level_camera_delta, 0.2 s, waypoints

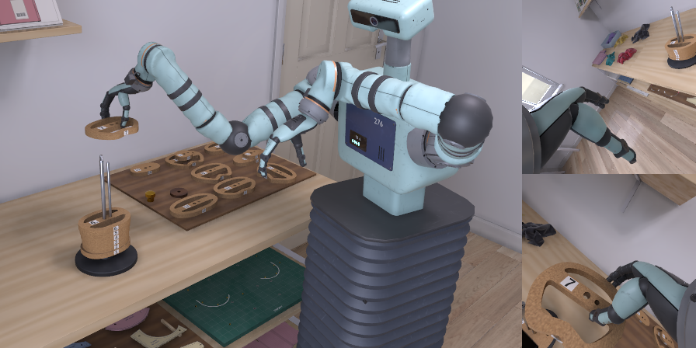R -342 558 1462, -15 97 -21, -81 0 59, 51, tips 13 7 104, 18 72 105, 3 69 105. L 78 512 1135, 0 100 0, 86 0 51, 81, tips 13 10 103, 18 -89 104, 3 -90 105. Base. Camera 1668, 3 42 90, 100 -6 0

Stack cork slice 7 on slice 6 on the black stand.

R497493449501509501485t501522497i500489499m500489498 L500500500 B500500500
